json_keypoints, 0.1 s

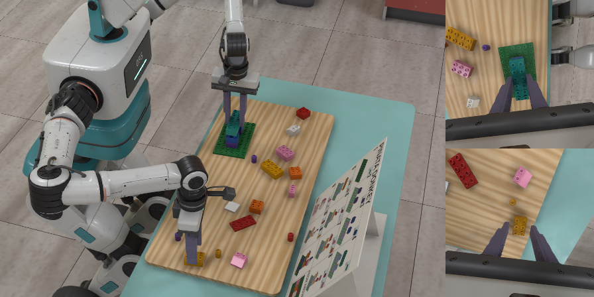R 402 -389 55, 0 0 -100, 10 -100 0, 49. L 392 88 85, 0 0 -100, -100 1 0, 30. Base. Camera 733 -1436 1348, -18 73 -66, 97 24 0
{"right": {"points": [402.5, -388.8, 175.0, 398.6, -354.4, 55.0, 405.5, -423.5, 55.0]}, "left": {"points": [392.7, 88.5, 205.2, 367.3, 88.5, 85.3, 417.7, 88.2, 85.2]}, "base": [0.0, 0.0, 0.000]}

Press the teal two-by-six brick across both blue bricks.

{"left": {"points": [393.5, 89.1, 202.2, 373.1, 89.0, 82.3, 413.6, 88.8, 82.2]}, "base": [-0.1, 0.0, 0.000]}
